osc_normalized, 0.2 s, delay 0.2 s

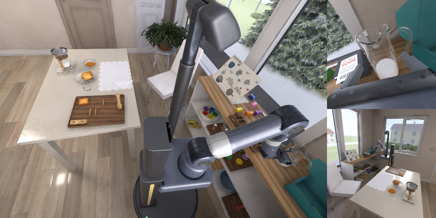R 699 6 166, 94 0 -34, 0 -100 0, 104. Base. Camera -223 -267 942, 17 65 -74, 99 -13 11

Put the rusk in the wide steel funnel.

[-0.152, -0.006, 0.069, 0.000, 0.000, 0.000, -0.88, 0.000, 0.000, 0.000]
